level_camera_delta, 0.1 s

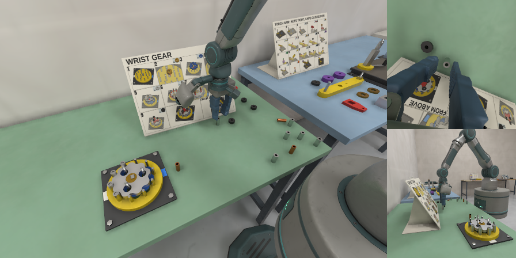R 76 445 542, 0 100 0, -87 0 -50, 30. Camera 499, -2 69 72, 100 4 0

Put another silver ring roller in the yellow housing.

R500522502
